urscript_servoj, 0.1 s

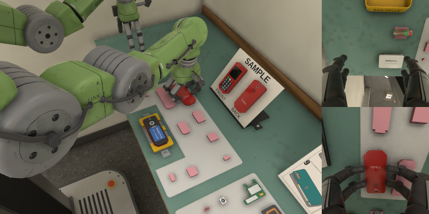R joints -35 27 25 30 150 98 -2, 516 107 5, 0 1 -100, -99 -11 0, 40, tips 18 -28 130, 18 29 130, -18 28 130, -18 -27 130. L joints 26 -21 61 69 53 -139 117, 418 365 105, 0 0 -100, 0 -100 0, 126, tips 18 74 147, 18 -74 147, -18 -74 147, -18 74 147. Torso joints 774. Base. Camera 234 -349 605, 24 57 -79, 91 -41 -1
servoj([-0.6071, 0.4685, 0.4436, 0.5236, 2.6222, 1.7143, -0.0262]) # right
rq_move(173) # right
set_thumb([0.018, -0.028, 0.130]) # right
set_index([0.018, 0.029, 0.130]) # right
set_middle([-0.018, 0.028, 0.130]) # right
set_ring([-0.018, -0.027, 0.130]) # right
servoj([0.4590, -0.3668, 1.0562, 1.2053, 0.9318, -2.4301, 2.0433]) # left
rq_move(0) # left
set_thumb([0.018, 0.074, 0.147]) # left
set_index([0.018, -0.074, 0.147]) # left
set_middle([-0.018, -0.074, 0.147]) # left
set_ring([-0.018, 0.074, 0.147]) # left
set_torso([0.774])
set_base([0.000, 0.000, 0.0000])

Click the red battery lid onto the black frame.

servoj([-0.6069, 0.4469, 0.4732, 0.5365, 2.6089, 1.7425, -0.0390]) # right
rq_move(204) # right
set_thumb([0.018, -0.025, 0.129]) # right
set_index([0.018, 0.022, 0.128]) # right
set_middle([-0.018, 0.020, 0.128]) # right
set_ring([-0.018, -0.019, 0.129]) # right
servoj([0.4590, -0.3682, 1.0575, 1.2063, 0.9324, -2.4309, 2.0439]) # left
